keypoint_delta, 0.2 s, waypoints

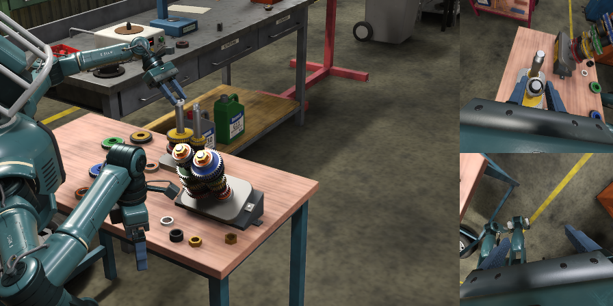R -214 761 1033, -1 100 0, 32 0 -95, 110. L -184 748 1812, 58 70 -43, -59 0 -81, 36. Base. Camera 985, -1 46 89, 100 2 0

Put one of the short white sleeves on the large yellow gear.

R500500500 L499519501504501504497501495 B500500500
